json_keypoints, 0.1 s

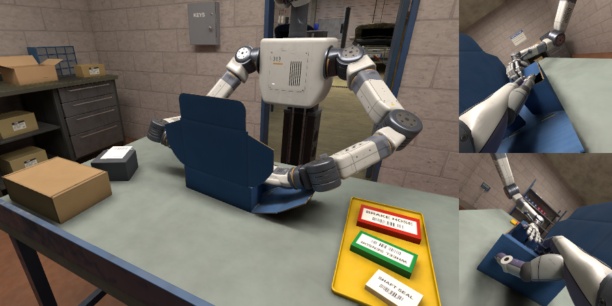R 570 -92 54, 2 58 -81, 2 81 58, 47, tips 88 19 99, 21 80 125, 2 82 125, -12 78 122, -28 80 109. L 539 117 13, -13 -43 -89, -2 90 -43, 27, tips 55 -104 74, 27 -144 97, 4 -149 108, -18 -145 97, -39 -123 85. Base. Camera 1185 427 450, -76 -52 -40, -56 83 -1
{"right": {"points": [567.4, -162.0, 151.2, 568.8, -119.5, 34.0, 570.3, -64.7, 73.3], "thumb": [88.4, 18.5, 99.4], "index": [20.8, 80.5, 125.4], "middle": [2.3, 81.5, 125.1], "ring": [-12.2, 78.4, 121.8], "little": [-27.8, 80.4, 109.1]}, "left": {"points": [554.1, 168.9, 119.7, 538.1, 138.0, 2.5, 539.2, 95.8, 22.8], "thumb": [55.1, -104.3, 73.8], "index": [26.7, -143.8, 96.5], "middle": [4.1, -148.5, 108.0], "ring": [-17.7, -145.0, 97.4], "little": [-39.4, -122.7, 84.9]}, "base": [0.0, 0.0, 0.000]}

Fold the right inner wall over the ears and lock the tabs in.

{"right": {"points": [570.5, -152.8, 131.5, 571.3, -120.1, 11.7, 573.1, -65.2, 43.6], "thumb": [88.4, 18.6, 99.4], "index": [21.8, 76.0, 125.4], "middle": [3.9, 77.4, 125.6], "ring": [-13.2, 75.3, 120.8], "little": [-27.7, 80.3, 109.1]}, "left": {"points": [551.7, 169.0, 99.6, 535.7, 141.7, -19.0, 536.8, 95.1, 2.7], "thumb": [54.3, -100.9, 79.5], "index": [26.7, -143.8, 96.6], "middle": [4.1, -153.1, 102.2], "ring": [-17.5, -145.9, 96.6], "little": [-39.2, -122.4, 85.3]}}
